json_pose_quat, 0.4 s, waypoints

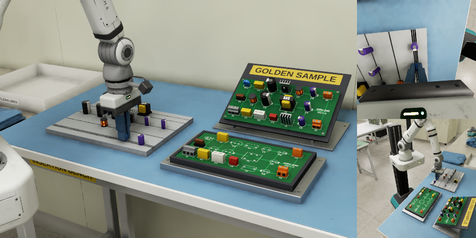R 470 120 33, -1 0 -100, -91 -41 1, 7. Base. Camera -53 -915 553, 51 76 -39, 82 -57 -5
{"arm": {"position": [0.470, 0.120, 0.033], "rotation": [0.004, 0.839, -0.544, -0.004], "gripper": 0.007}, "base": [0.000, 0.000, 0.000]}

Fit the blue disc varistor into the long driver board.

{"arm": {"position": [0.473, 0.118, 0.074], "rotation": [0.001, 0.837, -0.547, -0.005], "gripper": 0.000}}
